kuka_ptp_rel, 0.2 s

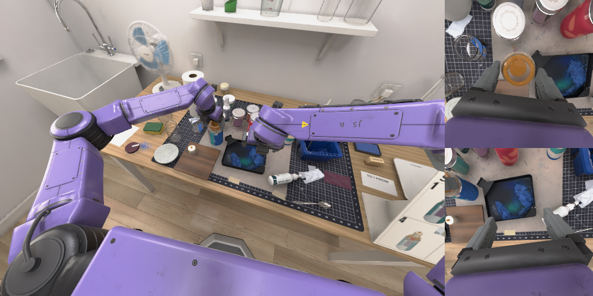R joints 133 26 62 119 72 78 68, 465 -49 194, 43 -2 -90, -3 -100 0, 94. L joints 92 42 89 95 54 87 12, 603 150 135, 34 -10 -93, -29 -96 0, 72. Torso joints 666. Base. Head 12 53. Camera 123 15 610, 59 12 -80, 20 -98 0

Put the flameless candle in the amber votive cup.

L: PTP_REL {A1 1.59, A2 -0.09, A3 0.27, A4 -0.19, A5 0.77, A6 1.55, A7 -0.95}
L: GRIP(74.8)
